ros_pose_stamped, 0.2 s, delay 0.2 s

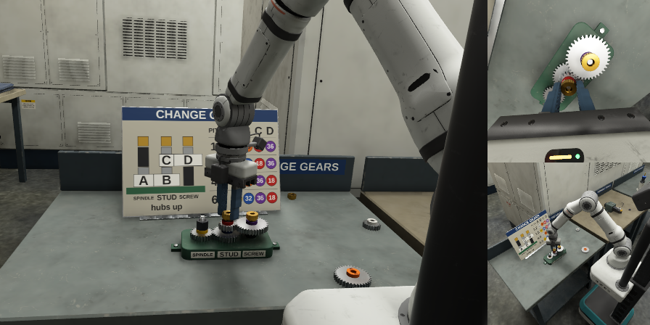R 510 246 950, 0 0 -100, -74 -67 0, 26. Base. Camera -316 355 1306, 95 -16 -28, -15 -99 6
pose: {position: {x: 0.5104, y: 0.2465, z: 0.9498}, orientation: {x: 0.913, y: -0.407, z: -0.002, w: 0.001}}
gripper: {position: 0.0256}
base: {forward: 0.0000, left: 0.0000, turn_left: 0.000}

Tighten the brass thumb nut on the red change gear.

pose: {position: {x: 0.5098, y: 0.2472, z: 0.9496}, orientation: {x: 0.629, y: -0.777, z: -0.003, w: 0.002}}
gripper: {position: 0.0166}
base: {forward: 0.0001, left: 0.0000, turn_left: 0.000}
